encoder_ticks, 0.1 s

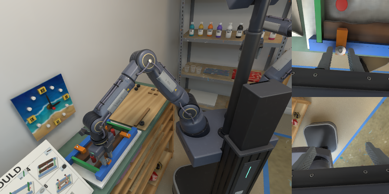R joints -19 -11 -16 100 -23 91 3, 312 -317 1136, 0 0 -100, 0 -100 0, 110. L joints 81 17 -37 88 21 62 -72, -78 631 944, -1 -1 -100, 78 -63 0, 33. Torso joints 496. Base. Camera -590 507 1591, 82 -12 -56, -20 -98 -7
1831,1925,1867,3188,1787,3088,2084,110,2975,2242,1624,3048,2287,2750,1227,33,496,0,0,2048

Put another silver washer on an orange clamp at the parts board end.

1831,1925,1867,3188,1787,3088,2084,110,2960,2222,1620,3047,2269,2765,1246,33,496,0,0,2048
